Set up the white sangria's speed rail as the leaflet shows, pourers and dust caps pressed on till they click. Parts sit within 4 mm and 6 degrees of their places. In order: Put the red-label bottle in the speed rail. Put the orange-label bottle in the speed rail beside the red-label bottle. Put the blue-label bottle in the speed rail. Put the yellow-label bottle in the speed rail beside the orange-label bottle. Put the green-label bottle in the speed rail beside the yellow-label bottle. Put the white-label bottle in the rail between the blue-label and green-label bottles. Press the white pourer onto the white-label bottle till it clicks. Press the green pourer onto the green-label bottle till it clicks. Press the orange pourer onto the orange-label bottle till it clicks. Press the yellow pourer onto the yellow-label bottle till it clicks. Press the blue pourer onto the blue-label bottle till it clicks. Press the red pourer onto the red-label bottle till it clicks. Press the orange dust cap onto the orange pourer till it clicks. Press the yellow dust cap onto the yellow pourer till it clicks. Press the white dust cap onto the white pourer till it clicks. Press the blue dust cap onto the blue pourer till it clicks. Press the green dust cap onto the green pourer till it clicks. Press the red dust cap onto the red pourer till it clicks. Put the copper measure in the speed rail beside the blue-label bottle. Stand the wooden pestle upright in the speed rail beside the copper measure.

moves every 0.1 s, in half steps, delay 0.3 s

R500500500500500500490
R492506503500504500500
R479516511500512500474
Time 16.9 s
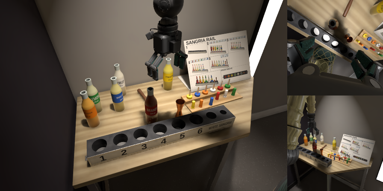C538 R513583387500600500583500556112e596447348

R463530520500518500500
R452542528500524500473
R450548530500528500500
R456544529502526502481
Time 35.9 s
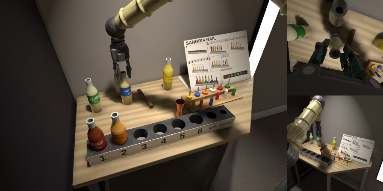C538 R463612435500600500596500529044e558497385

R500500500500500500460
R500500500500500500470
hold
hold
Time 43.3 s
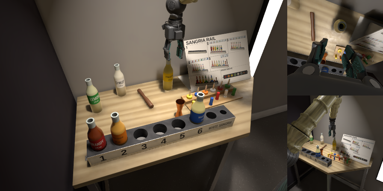C538 R528596449500600499596500529055e612475388

R491504522
R496502511
hold
hold
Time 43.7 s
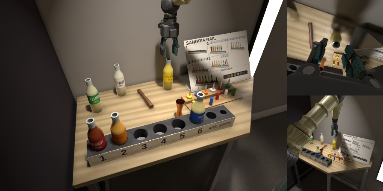C538 R524598464500600499596500529055e605484395

hold
hold
hold
R500528500
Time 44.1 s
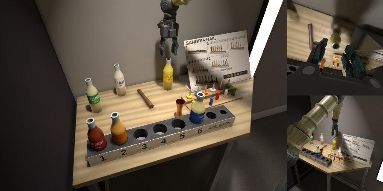C538 R523598466500600500596500529055e605485395

R502554500500500500490
R502562500e495526519
R502550500
R502528500
hold
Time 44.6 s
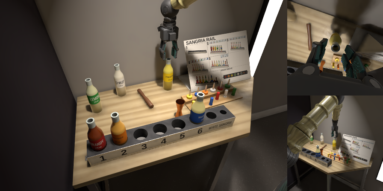C538 R523604465500600500596500529054e603488396

hold
R500498498500500500460
R500500500500500500460
R500500500500500500460
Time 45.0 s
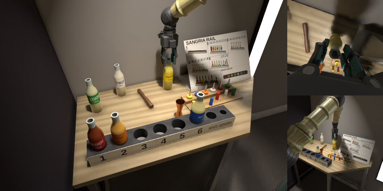C538 R524612466500600500596500529045e603491399

R500498498500500500474
hold
hold
hold
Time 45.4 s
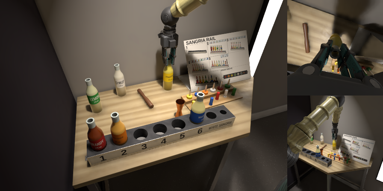C538 R524611466500600500596500529026e603491399

hold
hold
hold
R498496498
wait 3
R497470494
R494444485
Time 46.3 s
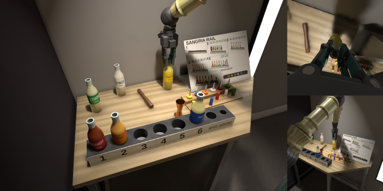C538 R523611466500600500596500529026e602490399

R486430458
R475430429e506446461
R467442412e500448458
R464458406e491450457
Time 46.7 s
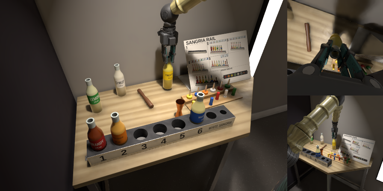C538 R523606464500600499596500529026e603487397

R465470402e486454458
R465476400e482458458
R462482398e478462459
R463486400e476466459
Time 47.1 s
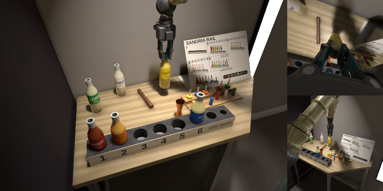C538 R516595447500600500596500529026e603476387

R463488400e473468457
R463488400e471470456
R463488400e469470456
R465492400e467474456
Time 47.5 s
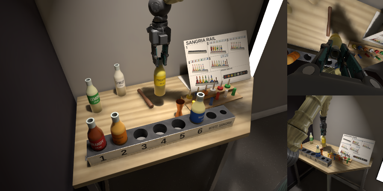C538 R508591425500600500596500529026e598467378

R463492400e465476455
R463494400e463478453
R463494400e462480451
R465496400e462482451
